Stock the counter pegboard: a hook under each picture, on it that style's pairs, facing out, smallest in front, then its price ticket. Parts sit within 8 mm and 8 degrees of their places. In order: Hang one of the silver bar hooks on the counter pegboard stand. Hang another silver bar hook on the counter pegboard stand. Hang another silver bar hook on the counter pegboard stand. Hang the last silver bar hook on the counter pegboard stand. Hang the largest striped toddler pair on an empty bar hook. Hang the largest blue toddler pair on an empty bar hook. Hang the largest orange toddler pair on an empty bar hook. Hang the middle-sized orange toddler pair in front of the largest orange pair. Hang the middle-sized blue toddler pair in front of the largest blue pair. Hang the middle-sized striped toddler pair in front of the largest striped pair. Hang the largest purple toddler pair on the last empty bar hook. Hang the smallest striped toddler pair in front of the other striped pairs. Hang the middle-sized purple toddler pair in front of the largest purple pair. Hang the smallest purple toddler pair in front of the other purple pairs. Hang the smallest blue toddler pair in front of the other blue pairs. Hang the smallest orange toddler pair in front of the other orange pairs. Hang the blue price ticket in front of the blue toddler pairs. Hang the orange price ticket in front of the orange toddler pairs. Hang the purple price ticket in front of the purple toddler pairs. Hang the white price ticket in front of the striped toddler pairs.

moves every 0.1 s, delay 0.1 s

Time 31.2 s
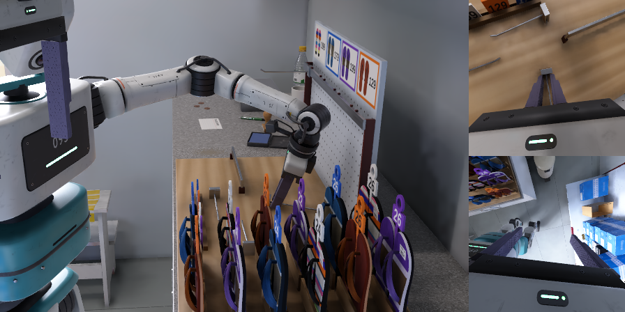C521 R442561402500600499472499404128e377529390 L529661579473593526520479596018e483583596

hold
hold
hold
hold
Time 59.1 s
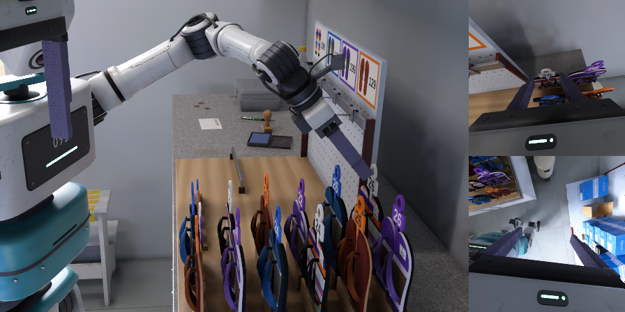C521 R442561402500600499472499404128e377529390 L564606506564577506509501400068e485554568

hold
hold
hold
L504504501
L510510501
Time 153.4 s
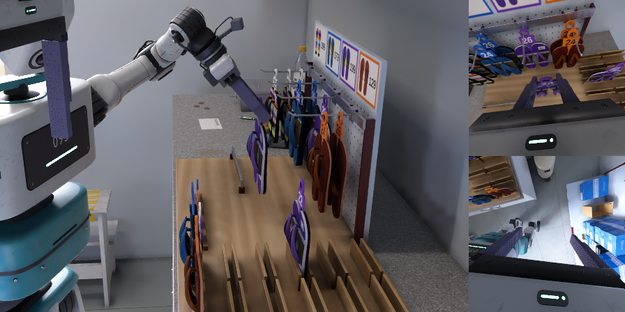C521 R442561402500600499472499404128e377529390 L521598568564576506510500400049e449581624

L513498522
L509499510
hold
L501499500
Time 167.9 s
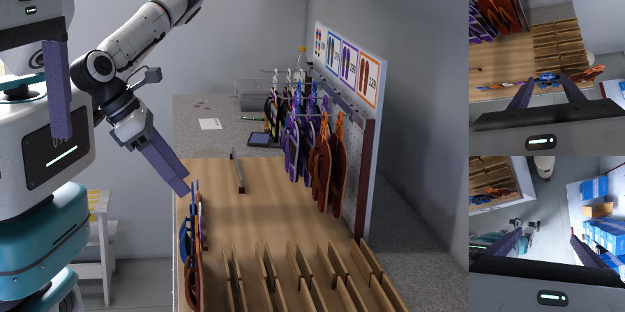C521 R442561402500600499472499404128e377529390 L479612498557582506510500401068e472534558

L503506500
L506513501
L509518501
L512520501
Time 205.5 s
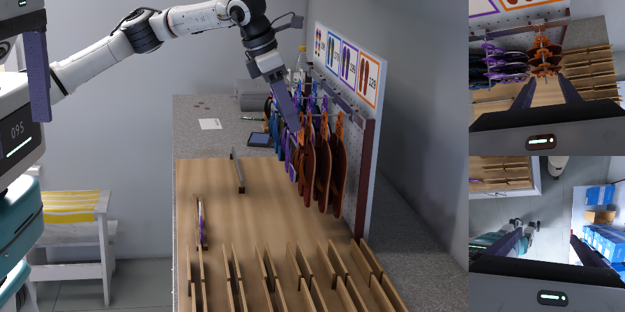C521 R434561417500600499489499401128e372529394 L533597543540592504510500400058e450554585

L464529494500500496500
L461532492500500497500
L461534491501500497500e489504521
L461535491501500497500e491503516
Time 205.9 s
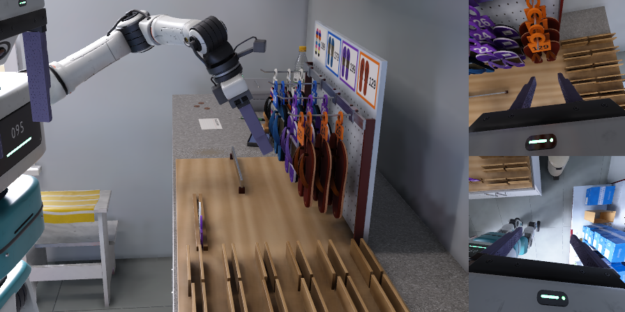C521 R434561417500600499489499401128e372529394 L517610541546589504510500400058e444556599

L460535491500500498500e494505513
L459534490500501498500
L459533490500501498500
L459533490500500498500
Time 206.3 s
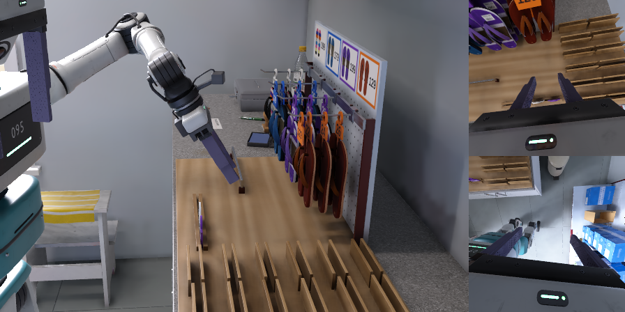C521 R434561417500600499489499401128e372528394 L499625537551586505509500400058e441558604

L462533491500499498500
L467532492500500498500e509504490
L479528494
L489522497500500500500
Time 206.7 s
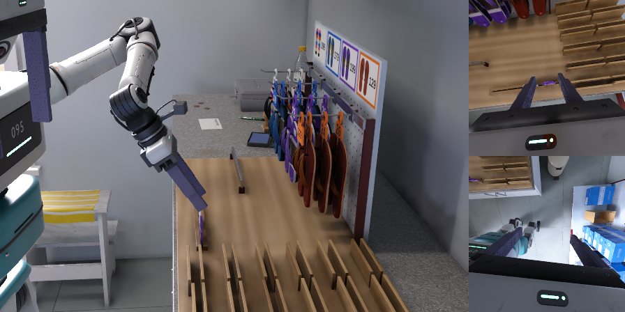C521 R434561417500600499489499401128e372528394 L484639533554584505509500400058e444561603

L496513499
L499505500
hold
hold
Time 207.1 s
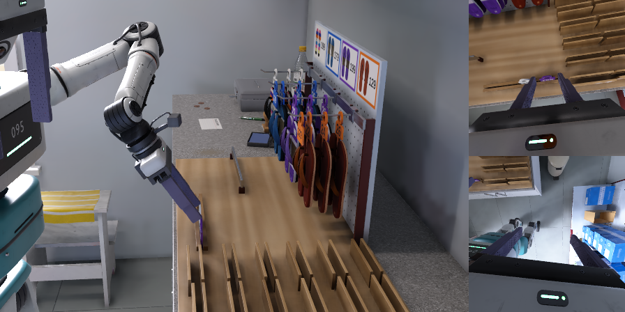C521 R434561417500600499489499401128e372528394 L482644533554584505509500400058e447563601

L501500500
hold
hold
hold
L501508500
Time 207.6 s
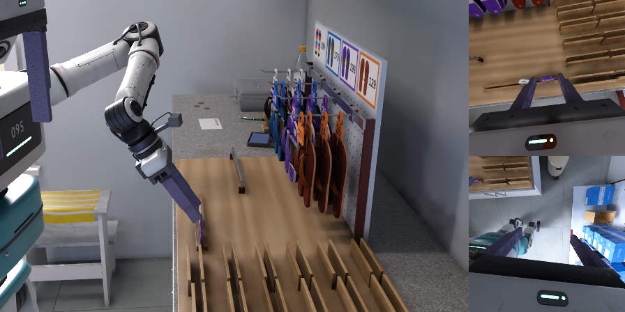C521 R434561417500600499489499401128e372528394 L482644533554584505509499400058e446563601

L503517501
L505524501
L505527500
L503524500e506511495
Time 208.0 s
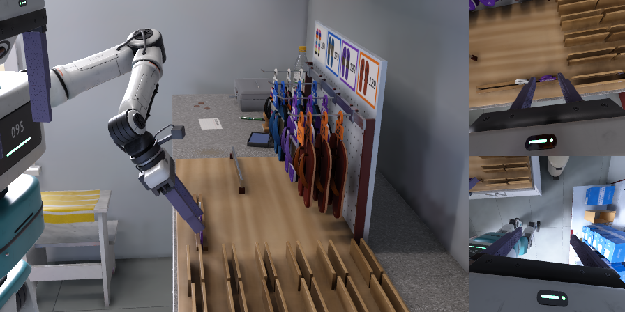C521 R434561417500600499489499401128e372528394 L484652533554584505509500400058e448567600

L502516500
L501507500
L500502500
hold
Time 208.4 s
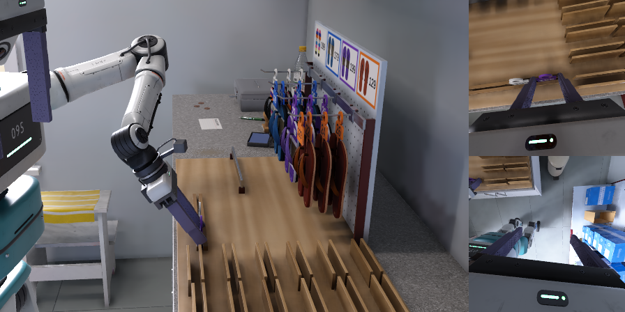C521 R434561417500600499489499401128e372529394 L484658533554584505509499400058e450571599

L500500500500500500487
hold
hold
hold
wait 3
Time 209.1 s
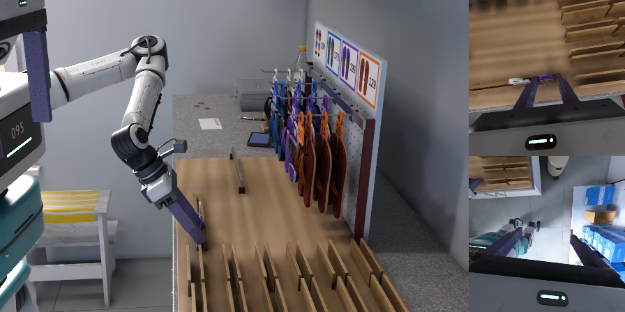C521 R434561417500600499489499401128e372529394 L484658533554584505509499400049e450571599

hold
L500492500
L501482501
L503468504
L507458507500501500500e483479515
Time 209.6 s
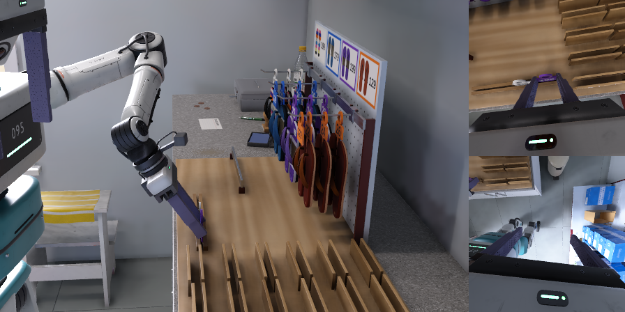C521 R434561417500600499489499401128e372529394 L485653534554584505509499400049e449569600

L515458515500502500500e477482522
L523461522500502500500e475490526
L526464527500502500500e475497527
L526466530500502500500e476499524
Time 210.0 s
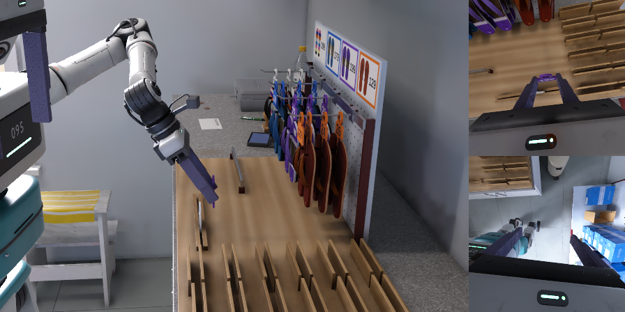C521 R434561417500600499489499401128e372529394 L493634541554584503506499400049e440562609

L525466532500501499500e479500519
L523465533501499498500
L521465534
L520465534501499499500
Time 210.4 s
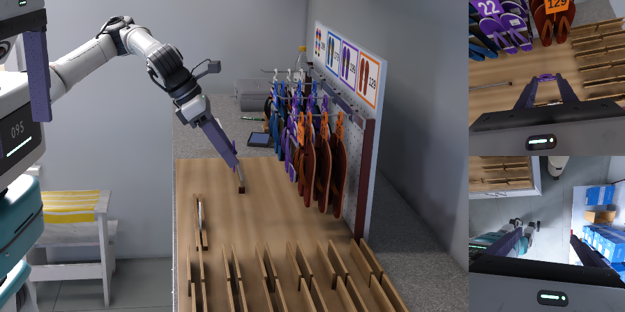C521 R434561417500600499489499401128e372528394 L503619555555583502506499400049e430562618

L519465535501498499500
L519467535501498500500
L522470533500498501500
L524474528e501493496
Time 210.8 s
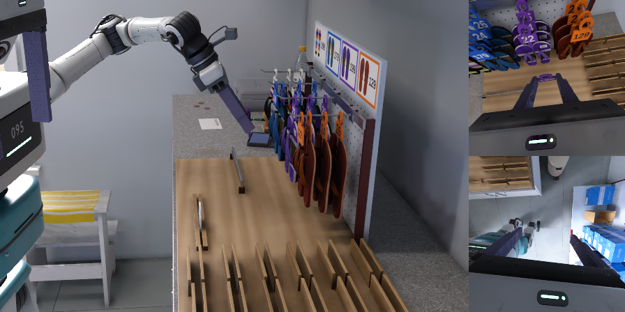C521 R434561417500600499489499401128e372528394 L512604570555584504508500400049e426563622

L522483520501499500500e504492493
L519491511e506495493
L512496505
L505499501
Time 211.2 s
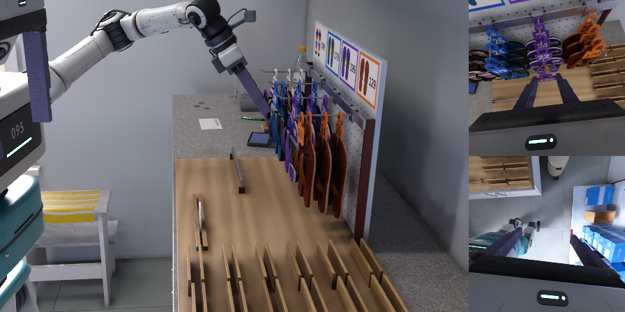C521 R434561417500600499489499401128e372529394 L521597578554584505509500400049e427560620

hold
hold
L500500500
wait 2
L507500501
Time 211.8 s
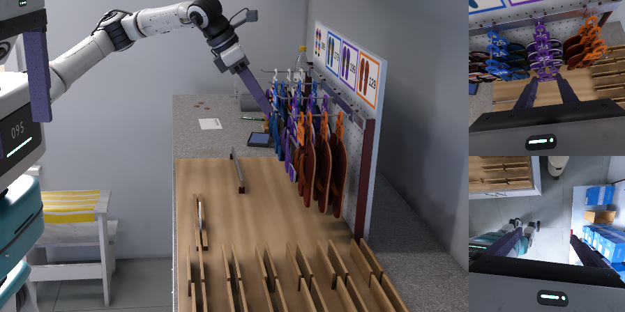C521 R434561417500600499489499401128e372529394 L522597578555584505509500400049e428560619

L515501501
L523504501
L527506503
L520507503
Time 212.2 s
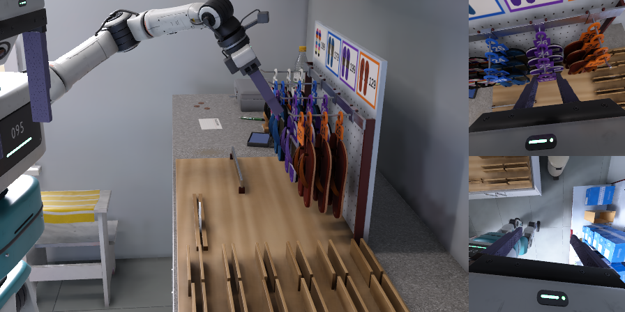C521 R434561417500600499489499401128e372529394 L530598579554584505509500400049e431560616

L511507501
L504504500
hold
hold
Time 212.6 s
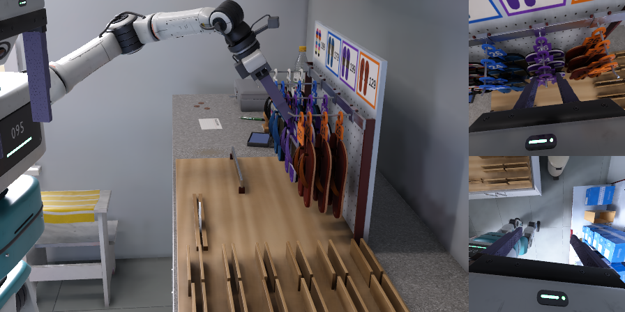C521 R434561417500600499489499401128e372529394 L534601579555584505509500400049e434560614

L500500500500500500513
hold
hold
hold
hold
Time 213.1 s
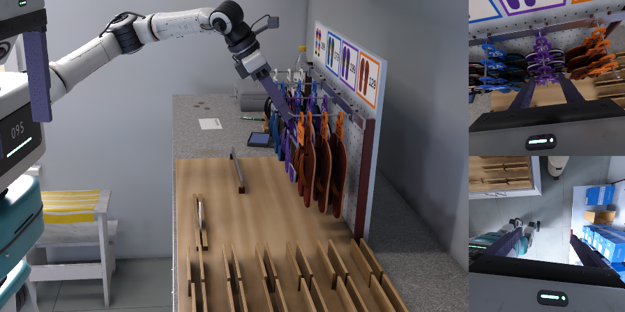C521 R434561417500600499489499401128e372529394 L534601579555584505509500400062e434560614

hold
L496493500
L492488499500500500496
L489490498
L487498496
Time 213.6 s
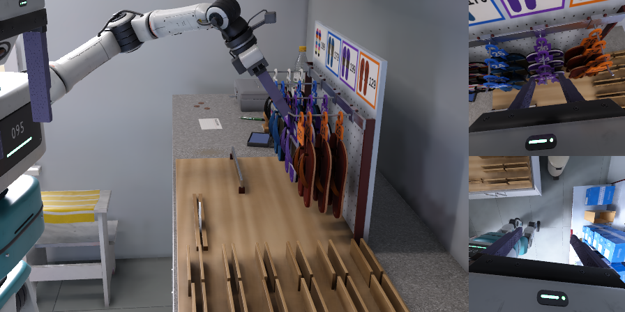C521 R434561417500600499489499401128e372529394 L532598579555584505509500400062e434560614

L480510491
L472522485500499501500e489503511
L466529481
L464531479499500502500
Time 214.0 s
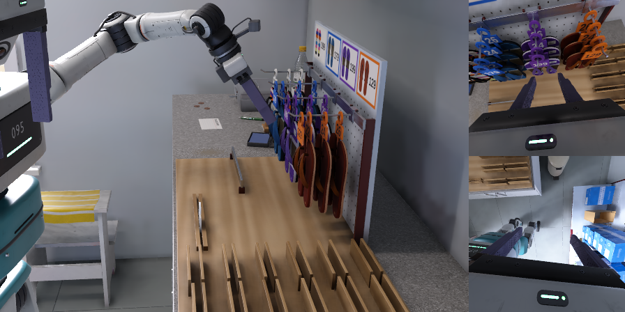C521 R434561417500600499489499401128e372528394 L521604574554584506510500400058e430560618

L463534478
L463534478500500503500
L463534478500500503500
L463534477499501503500e500503501
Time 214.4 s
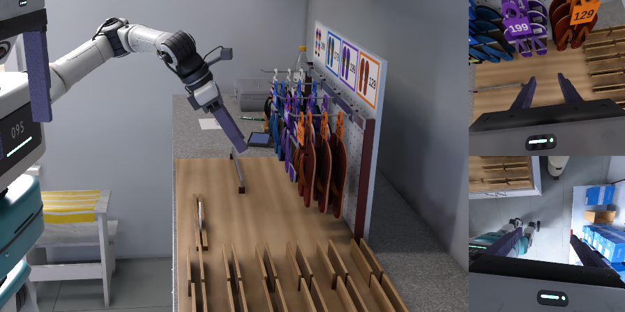C521 R434561417500600499489499401128e372528394 L505618564552585505510500401058e427564622

L462533477499501503500
L462530478
L464531479500500502500
L470531481
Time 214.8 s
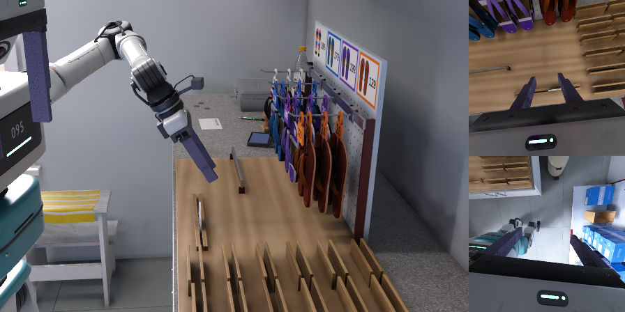C521 R434561417500600499489499401128e372528394 L488633555550586505509500400058e428566622

L481528487
L490523493
L496513497e504501497
L499505499500500501500
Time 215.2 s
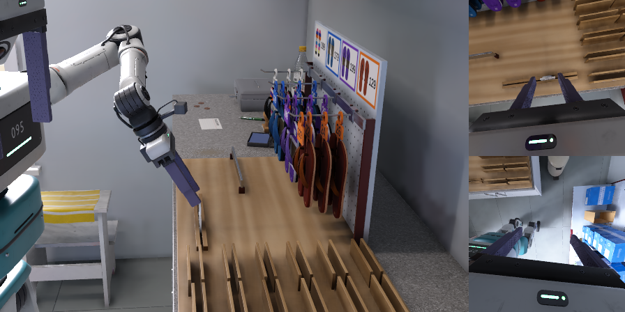C521 R434561417500600499489499401128e372528394 L480644550549587505509500400058e433568619

hold
hold
hold
L502508501
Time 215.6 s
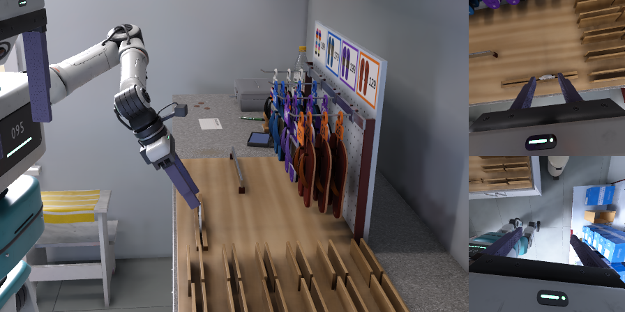C521 R434561417500600499489499401128e372529394 L480644550549587505510500400058e433567618

L504516501
L505524501
L504527501
L503523500
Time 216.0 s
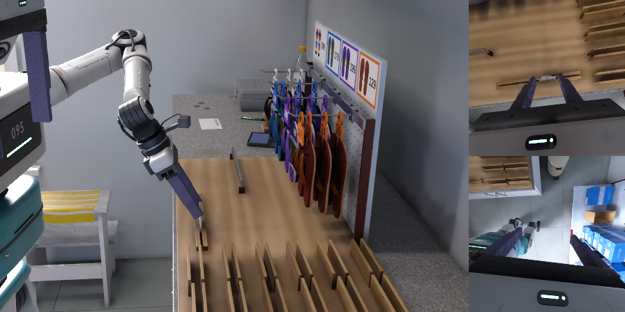C521 R434561417500600499489499401128e372529394 L482653550548587505510500400058e435571617

L502515500e504505499
L500508500e502500499
L500502500
hold
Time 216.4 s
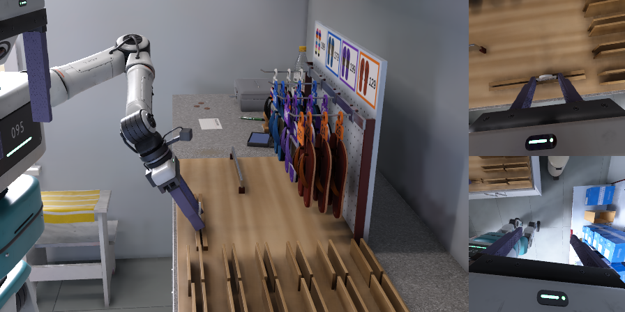C521 R434561417500600499489499401128e372528394 L483658550549587505510500400058e438573616

L500500500500500500487
L500500500
hold
hold
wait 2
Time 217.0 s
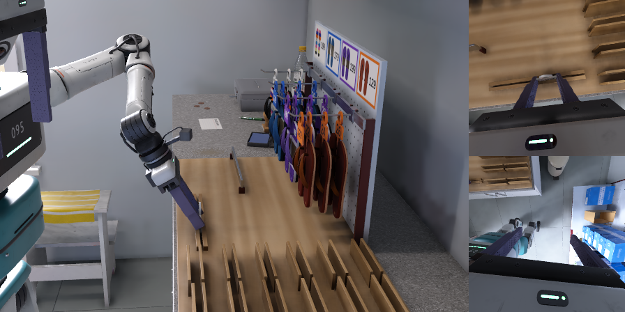C521 R434561417500600499489499401128e372528394 L483658550549587505509500400049e438573616

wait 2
L500492500
L501482502
L503473511
L506468523
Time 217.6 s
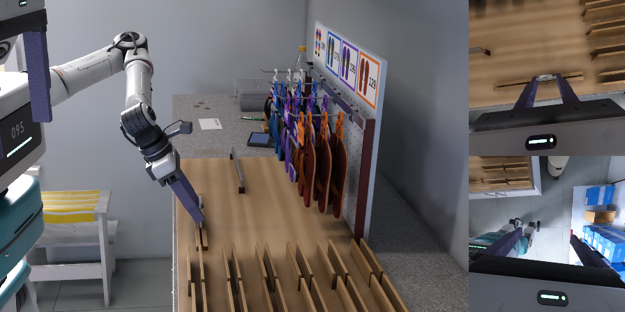C521 R434561417500600499489499401128e372528394 L483653551549587505509500400049e436572617

L509469534
L512472541499500500500
L513476545e460512524
L513478546
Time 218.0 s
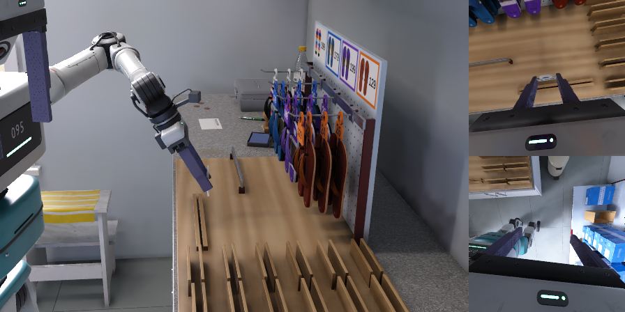C521 R434561417500600499489499401128e372529394 L487640567548587503509499400049e421574629

L513478546501500499500
L513478546
L513478546
L513477546
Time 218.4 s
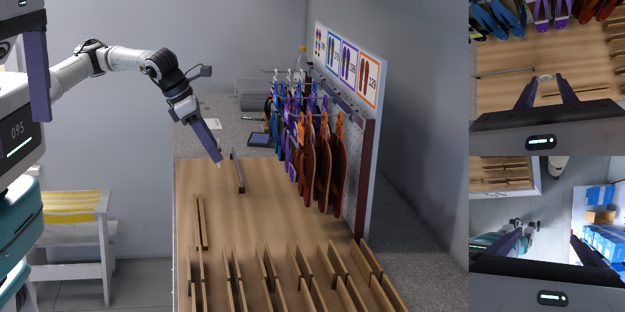C521 R434561417500600499489499401128e372529394 L493630587549587503509498400049e407581636

L513476546502499500500
L513476546
L513476545
L512476545
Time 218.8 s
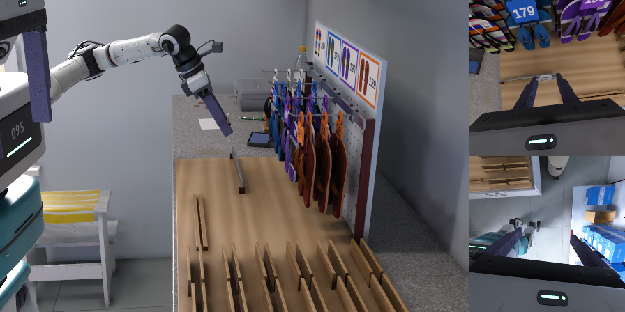C521 R434561417500600499489499401128e372529394 L499619607549587504509500400049e403583637

L511475545
L511475546
L512475545e506487497
L512476545e511481495
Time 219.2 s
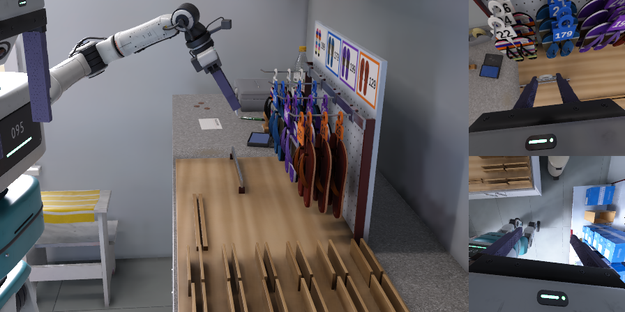C521 R434561417500600499489499401128e372529394 L505608628549587504509499400049e404582637

L514477542
L516480537
L518486527501500500500
L517492517
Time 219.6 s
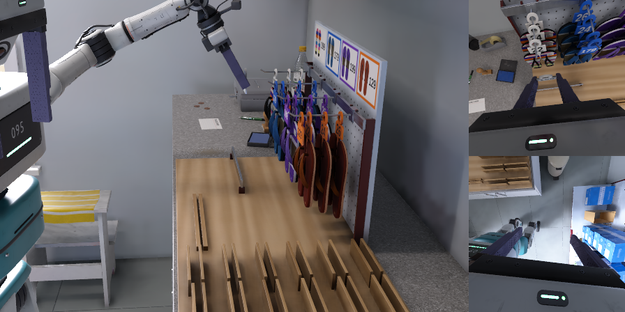C521 R434561417500600499489499401128e372529394 L511599645549587504509499400049e410573633

L511497508
L505499502
L501500500
hold
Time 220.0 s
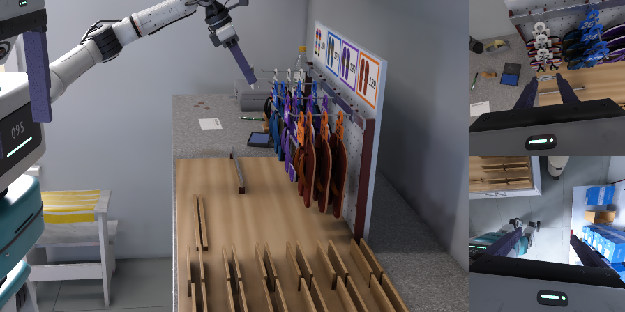C521 R434561417500600499489499401128e372529394 L515597648549587505509500400049e415569630

hold
L507500501
L515501502
L524504502
L528506502
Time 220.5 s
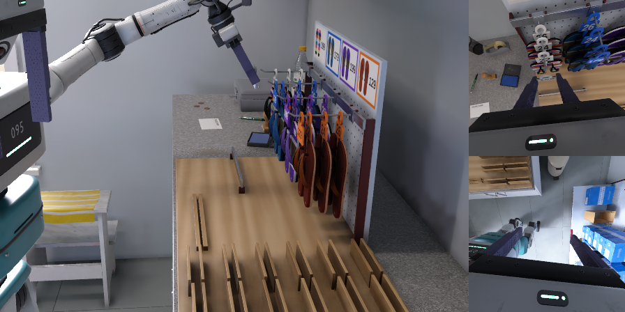C521 R434561417500600499489499401128e372528394 L518598648549587504509500400049e419568628

L521507502
L512506502
L504504501
hold
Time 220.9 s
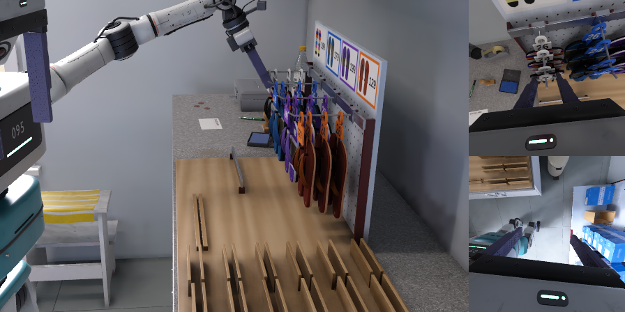C521 R434561417500600499489499401128e372528394 L527601649549587505509500400049e428566622

hold
hold
L500500500499500500513
hold
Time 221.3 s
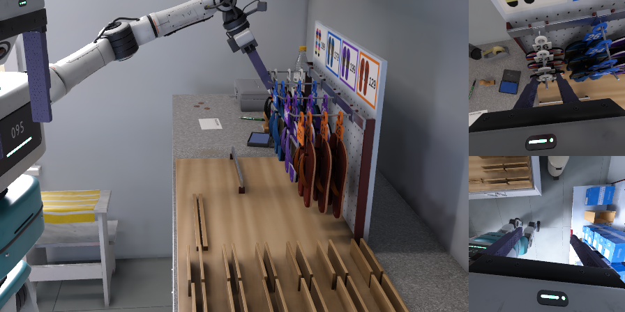C521 R434561417500600499489499401128e372528394 L528601649549587505509500400049e428567622

L500500500
hold
hold
hold
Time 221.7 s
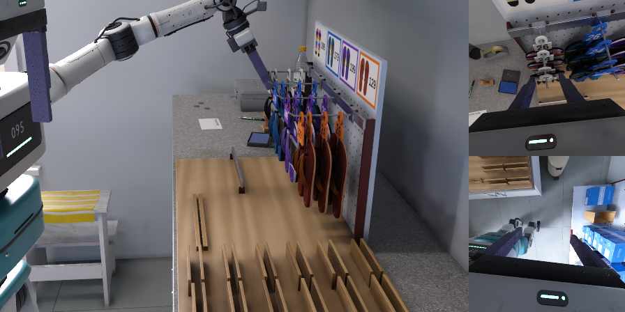C521 R434561417500600499489499401128e372528394 L528601649549587504509499400062e428567622

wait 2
L496493500
L491485499500500500540
L483475498500500500540
L476466498500499500540
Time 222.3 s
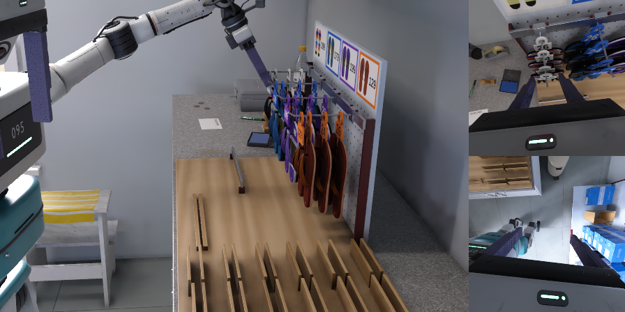C521 R434561417500600499489499401128e372528394 L526598649549587504509499400062e426566623

L472462497500500500540
L470462497500500501536
L472467497
L476473497
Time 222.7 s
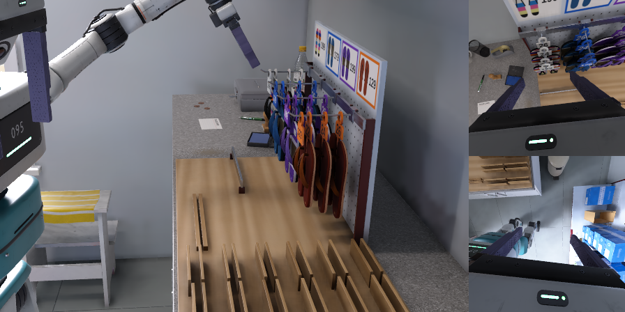C521 R434561417500600499489499401128e372528394 L514582648549587505510500400128e419561625

L482482498
L489489499
L496495500
hold
